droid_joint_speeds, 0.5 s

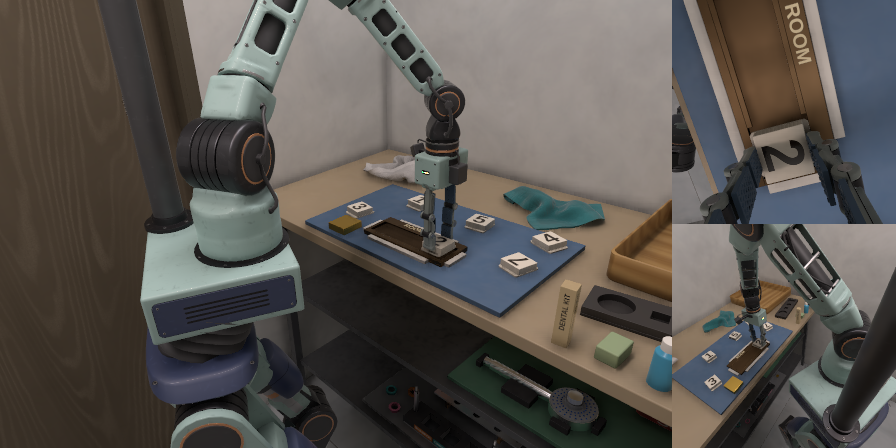R joints -46 37 -39 118 38 38 48, 438 103 60, -1 0 -100, 92 40 -1, 46. Torso joints 374. Base. Camera -5 -683 531, 24 87 -44, 95 -30 -6

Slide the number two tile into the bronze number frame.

[0.04, 0.04, 0.05, 0.01, 0.04, -0.05, -0.04, 0.76, 0.001, 0.000, 0.000, 0.000]
